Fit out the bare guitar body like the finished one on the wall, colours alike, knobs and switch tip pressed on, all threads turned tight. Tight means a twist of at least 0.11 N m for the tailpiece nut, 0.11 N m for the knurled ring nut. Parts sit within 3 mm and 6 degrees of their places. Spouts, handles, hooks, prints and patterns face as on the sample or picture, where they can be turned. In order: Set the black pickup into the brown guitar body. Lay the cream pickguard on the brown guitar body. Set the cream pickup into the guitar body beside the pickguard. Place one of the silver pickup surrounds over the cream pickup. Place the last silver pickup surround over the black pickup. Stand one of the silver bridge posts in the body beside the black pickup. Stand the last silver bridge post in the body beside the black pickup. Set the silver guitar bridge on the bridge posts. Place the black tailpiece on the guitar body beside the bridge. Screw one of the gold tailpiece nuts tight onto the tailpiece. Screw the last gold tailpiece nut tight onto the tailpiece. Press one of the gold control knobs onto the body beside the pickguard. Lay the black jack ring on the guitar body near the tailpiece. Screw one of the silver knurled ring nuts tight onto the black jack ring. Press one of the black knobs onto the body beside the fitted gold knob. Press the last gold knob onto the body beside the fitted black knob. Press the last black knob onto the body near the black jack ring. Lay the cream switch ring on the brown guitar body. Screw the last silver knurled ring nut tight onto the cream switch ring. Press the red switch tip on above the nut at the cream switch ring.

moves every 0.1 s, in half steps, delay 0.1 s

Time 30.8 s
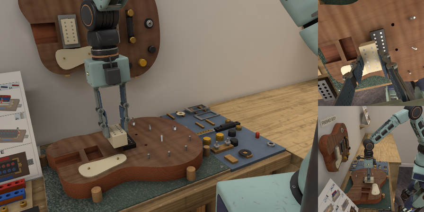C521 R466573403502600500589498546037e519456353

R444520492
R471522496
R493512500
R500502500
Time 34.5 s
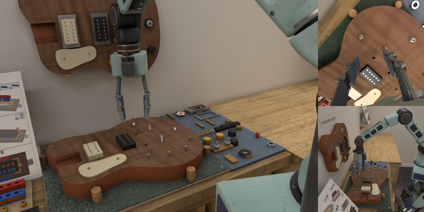C521 R481575433501600500600499494059e520463366

R579500570500534500500
R583500565500534500500
R581500563502532499500
R578500565502528499500e515522533
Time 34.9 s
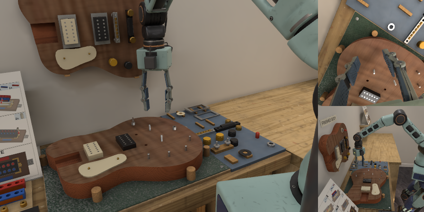C521 R499575448500600499595499468059e525466374

R575500575500528500500
R561500582500528500500
R558502589502528499500
R553506589502528499500
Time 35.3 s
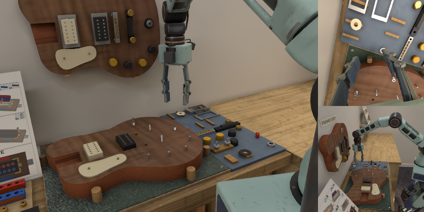C521 R515575464500600499586499448059e529473384

R552510583500528500500
R550516575501528502500
R544518562503526501500
R536516546503522501500
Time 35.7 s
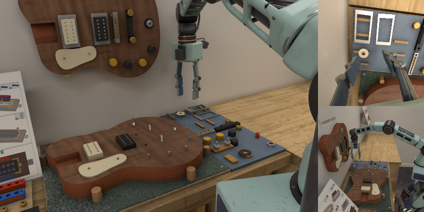C521 R526577482501600499573499431059e536489397

R529518536502522499500
R526524531502522499500
R520530525501524502500
R516536520501526502500
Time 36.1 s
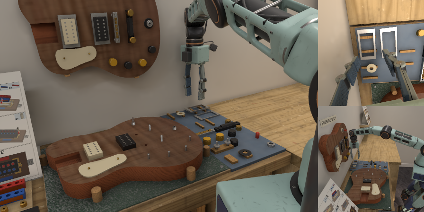C521 R533581490501600499560499420059e541501404

R510536515502522499500
R504530509502516499500
R501518504500508500500
R500508500
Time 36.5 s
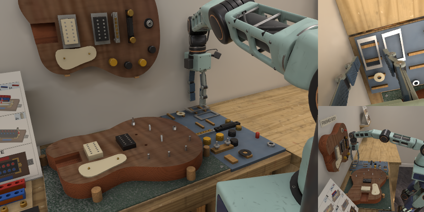C521 R535589494501600499546499411059e544510407

hold
hold
hold
R500510500
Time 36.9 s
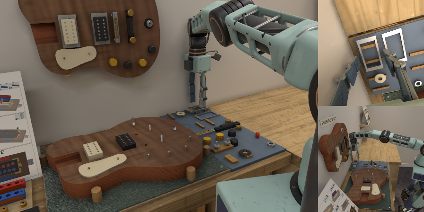C521 R535590494501600499545499411059e544511407

R500520500
R500524500
R498518501
R499508503
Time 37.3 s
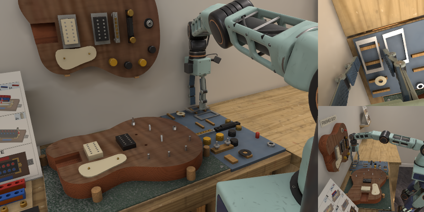C521 R536593494501600499545499411059e544512407

R501502502
hold
R500500500500500500482
hold
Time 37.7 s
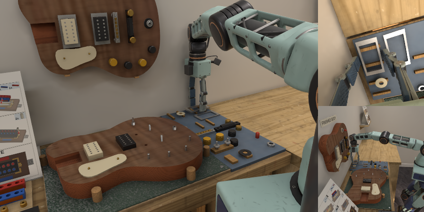C521 R536594494501600499545499411059e544513408

R500500500
hold
hold
hold
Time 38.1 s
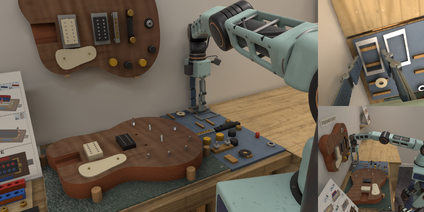C521 R536594494501600499545499411048e544513408

hold
hold
R500486500
R500472500
R499460496500494500500
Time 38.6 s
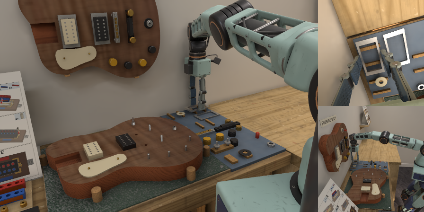C521 R535592494501600499545499411048e544513408

R499458491500486500500
R491458487500480500500
R485460481500476500500
R476462472500474500500
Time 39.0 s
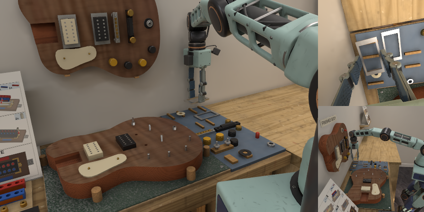C521 R534583492501600500555499416048e543505406

R467464462500472500500
R456470445499468498500
R446476431499466498500
R441484417500468500500
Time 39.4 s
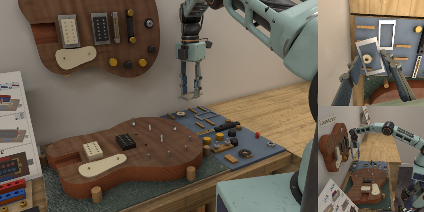C521 R526576482501600500573499431048e537490398

R444490410499468498500
R448496409497468499500
R447500411497468499500
R436500420497470499500e474460447
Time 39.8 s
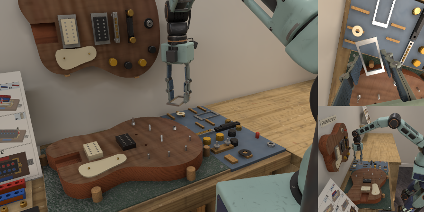C521 R514574463501600500587500451048e530473384

R423500426499472498500e469472454
R418500432499472498500e472480459
R420500436498468501500e476486465
R419500434498466501500
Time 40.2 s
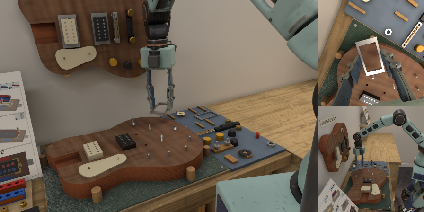C521 R497574447502600500596499472048e524466374

R421500433500466500500
R423500429500466500500
R427500424498468501500
R428500423498474501500
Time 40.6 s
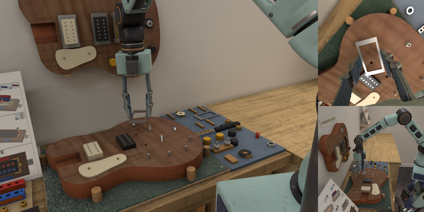C521 R480574432501600500600499498048e520463366

R430502422498476501500
R430502422500476500500
R430502422500476500500
R433504427500472500500
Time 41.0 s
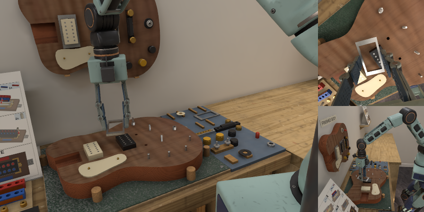C521 R465575415501600500599499517048e516461359

R441506434498468501500
R459508453498468501500
R474510472500472500500
R488512489500482500500
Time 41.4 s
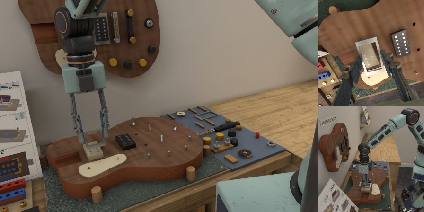C521 R454576403501600501592499539048e512461354

R497512495498490501500
R502514499
R501514502
R500510500502500499500
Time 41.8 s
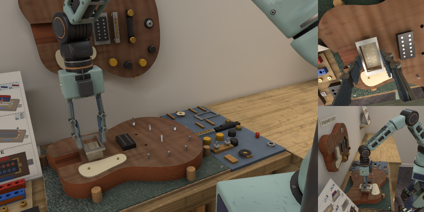C521 R453579401501600500589500545048e511462355

hold
hold
hold
R499502503
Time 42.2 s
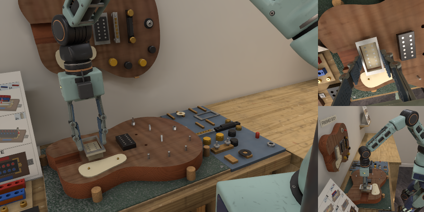C521 R453580401501600501589499545048e510463354

R499506503
R500508500
R500508500
R500508500
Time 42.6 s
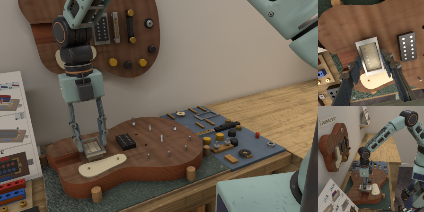C521 R453581402501600501589499545048e510463355

R500508500
R500512500
R500514500
R500512500
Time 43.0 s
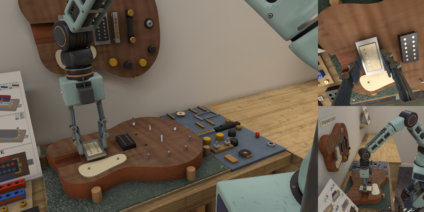C521 R453584402501600501589499545048e509464355

R500510500
hold
hold
R500502500500500500511
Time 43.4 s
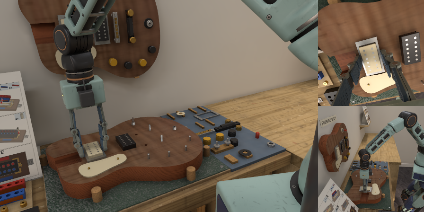C521 R453585402501600501589499545048e508465356

hold
hold
hold
R500496500
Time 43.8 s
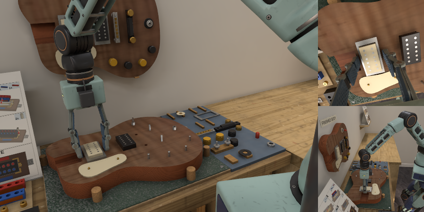C521 R453585402501600501589499545059e508465356

R500486500
R504472502500500500540
R523464520500500500540
R548466542500498500540
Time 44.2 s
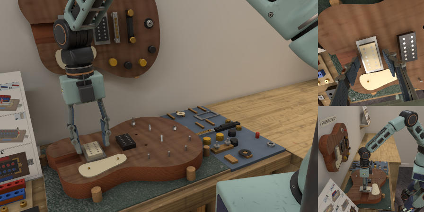C521 R454581402501600501589499545065e510464355

R566478559498498501532
R575490565
R580496569
R579498567
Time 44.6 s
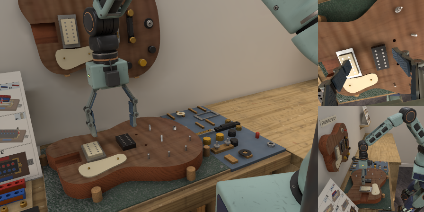C521 R468577415500600500589500546102e518460360

R580500569
R582500570502498499500
R580500569
R580500569
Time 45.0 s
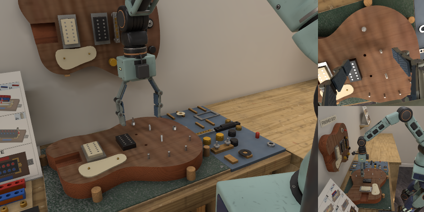C521 R486577430500600500588500547102e525460366

R578500568
R579500570
R580500569500498500500e524518535
R580500569
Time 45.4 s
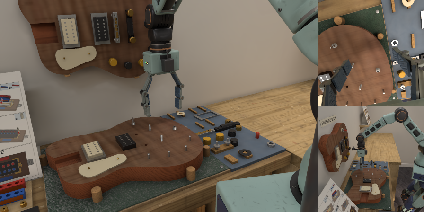C521 R504577445500600500588500547102e532462374

R580502569
R582502570
R582506570
R576510567
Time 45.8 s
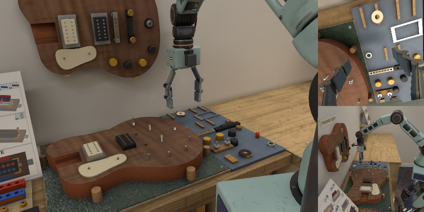C521 R522577460500600499588500548102e538467383

R578520568502498499500
R575530565
R564548556
R548560542
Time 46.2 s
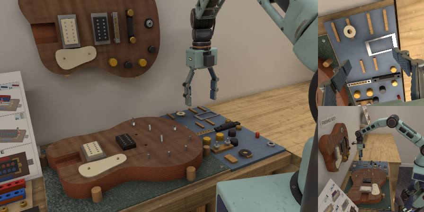C521 R538582475501600499587500549102e546477393

R526554524
R508536509
R500518500
R499506498500498500500
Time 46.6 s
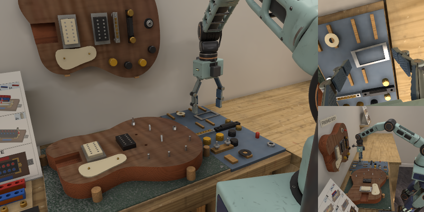C521 R543592479501600499587500549102e549486399

hold
hold
R498510501
R498520501
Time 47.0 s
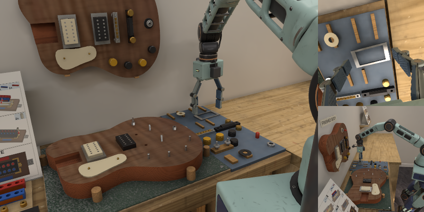C521 R543593479500600499587500550102e549486400

R498522501
R500516500
R500510500
hold
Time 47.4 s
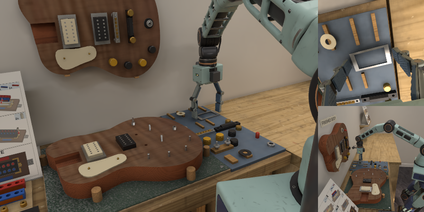C521 R543597479501600499587500550102e549488401

R500500500
R500498500502500499482
R500500500
R499500498500500500500
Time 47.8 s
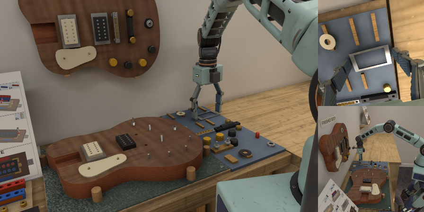C521 R543597479501600500587499550098e549488401

hold
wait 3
R500502500500500500504
hold
hold
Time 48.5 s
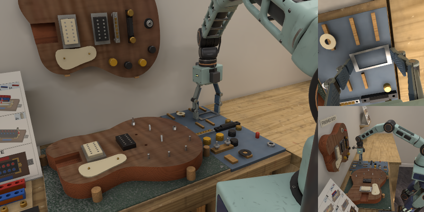C521 R543597479501600500587499550091e549488400

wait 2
R500488500
R500470500498498501500
R495442496500484500500
R487422487500468500500
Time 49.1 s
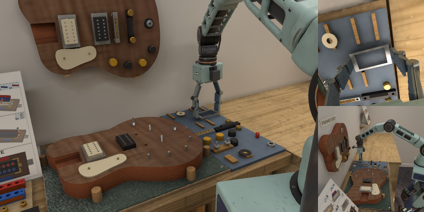C521 R543594479501600500587500550091e549487400

R469422468500456500500
R452436450500450500500
R436458437500452500500
R430476432499458498500
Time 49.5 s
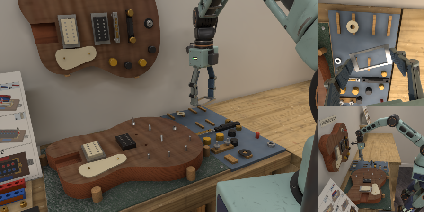C521 R537579473500600501567499574091e549474392

R427490431497460499500
R427496431497462499500
R427500428500464500500
R426500427500462500500
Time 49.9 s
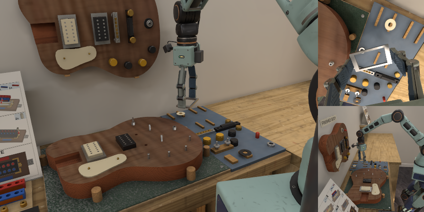C521 R521575458501600500541499591091e544465383

R426500427498460501500
R425500428498460501500
R426500430498464501500
R425500428500464500500
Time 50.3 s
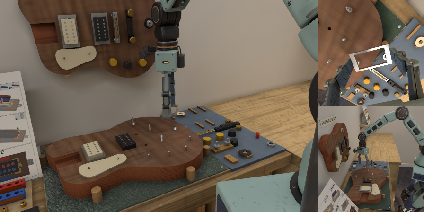C521 R504575442500600501513499599091e540460375

R427500428500470500500
R427500428498474501500
R427502428498472501500
R428506430500468500500e468498478
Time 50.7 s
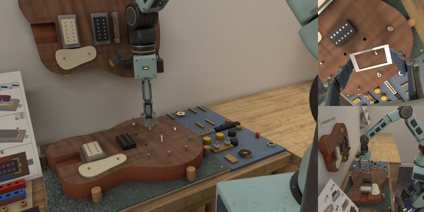C521 R488575426500600501489499599091e536457369

R438508441500462500500e472502483
R453512455498460501500
R476514475498472501500
R493516493498486501500
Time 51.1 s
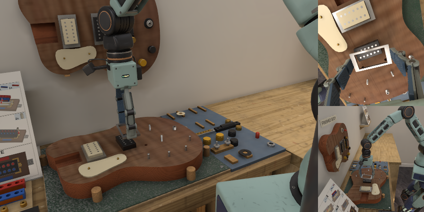C521 R475577413500600501462500592091e530457366

R498514501500494500500
R501514502
R500508500
hold
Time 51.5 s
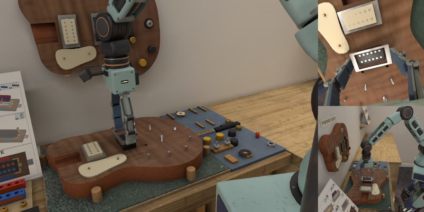C521 R474581412500600500455500589091e529459367

R500500500
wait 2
R500502500
R500506500
R500508500
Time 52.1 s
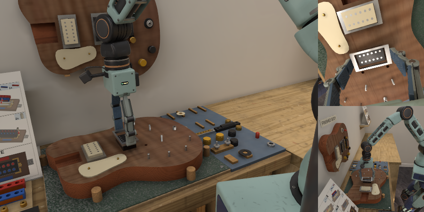C521 R474581412500600500455500590091e529459368

R500508500
R500508500
R500508500
R500514500
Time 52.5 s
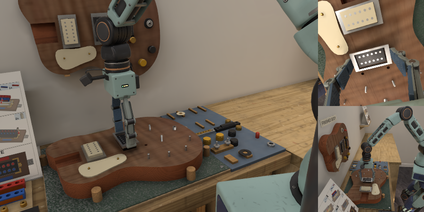C521 R474583412500600500455500590091e528459368

R500520500500500500500
R500514500
R500508500
hold
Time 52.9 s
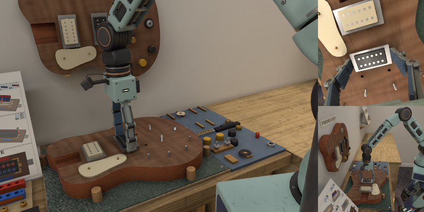C521 R474586412500600500455500590091e527461369

hold
R500502500500500500511
hold
hold
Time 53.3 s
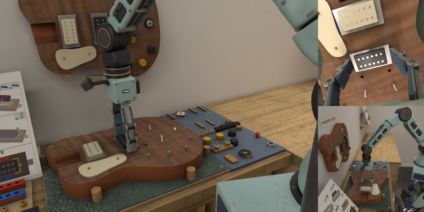C521 R474586412500600500455500590094e527461369

hold
R500496500
R500484500
R504470499500500500460
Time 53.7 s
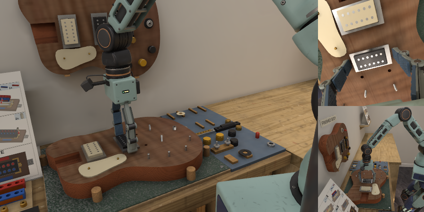C521 R474586412500600500455500590102e527461369

R522454500500498500460
R546448503500496500460
R576464509500496500460
R599486510500496500460
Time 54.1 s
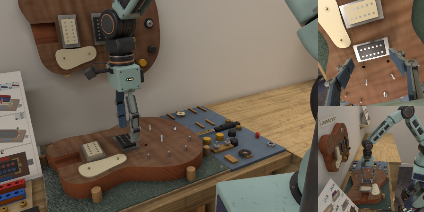C521 R478577412500600501454499589082e533455366

R609498511500496500460
R606500510499496498500
R606500510499496498500
R606500510499496498500
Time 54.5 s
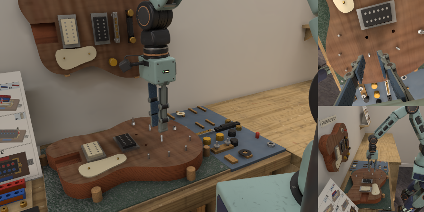C521 R501575414500600501451499587028e545449362

R607500512499496498500
R609502511499496498500
R609508511500496500500
R605514509500496500500
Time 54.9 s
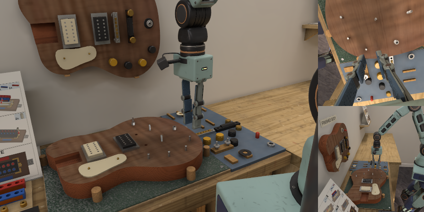C521 R525576417500600500449500586028e555446359

R595526508501494497500
R580538508501494497500
R549540505499496498500
R521534503
